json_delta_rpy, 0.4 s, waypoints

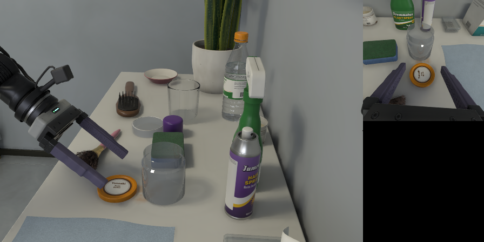R 298 -155 52, 46 -65 -61, -81 -58 0, 80. Camera 61 -607 388, 59 67 -45, 75 -66 1

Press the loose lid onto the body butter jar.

{"arm": {"position": {"x": 3.1, "y": -3.2, "z": -35.4}, "rotation": {"roll": 0.0, "pitch": 0.0, "yaw": 0.5}}}
